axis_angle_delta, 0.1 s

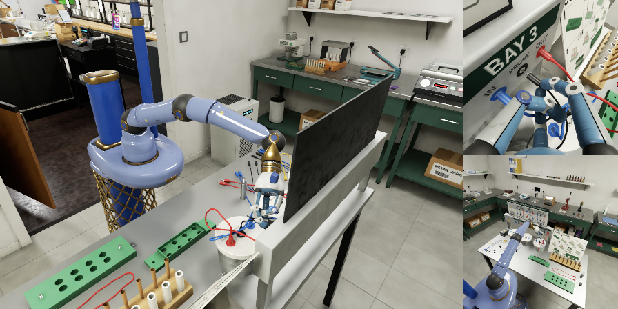R 783 -49 207, 41 -64 -65, -91 -28 -30, 15, tips 0 28 101, 8 3 143, -8 4 143. Base. Camera 1102 -564 794, -57 64 -51, 75 67 2

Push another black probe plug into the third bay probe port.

position: 0.5 0.0 -0.1; rotation: -0.43 -0.77 0.48 0.1; gripper: 0.0; thumb: 0.0 0.0 0.0; index: -0.6 0.0 -0.3; middle: 0.7 -0.1 -0.3
base: 0.0 0.0 0.0
